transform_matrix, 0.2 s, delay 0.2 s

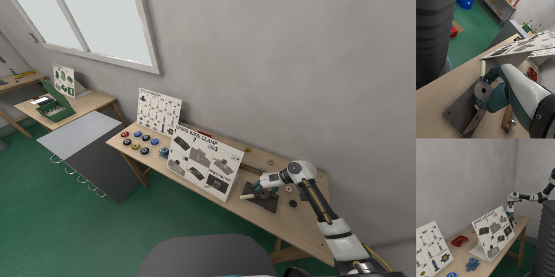R 350 -294 90, -5 4 -100, 21 98 3, 45, tips 15 14 124, 24 74 125, 5 75 125, -10 43 56, -22 41 51. Base. Camera 72 -10 765, 70 -4 -71, -6 -100 0
matrix: -0.976 0.213 -0.051 0.350 0.212 0.977 0.038 -0.294 0.058 0.027 -0.998 0.090; gripper: 0.045; thumb: 0.015 0.014 0.124; index: 0.024 0.074 0.125; middle: 0.005 0.075 0.125; ring: -0.010 0.043 0.056; little: -0.022 0.041 0.051
base: 0.000 0.000 0.000

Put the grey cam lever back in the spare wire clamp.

matrix: -0.976 0.214 -0.051 0.350 0.212 0.976 0.040 -0.294 0.058 0.028 -0.998 0.080; gripper: 0.031; thumb: 0.016 0.043 0.117; index: 0.022 0.058 0.121; middle: 0.005 0.061 0.121; ring: -0.010 0.042 0.056; little: -0.021 0.041 0.051
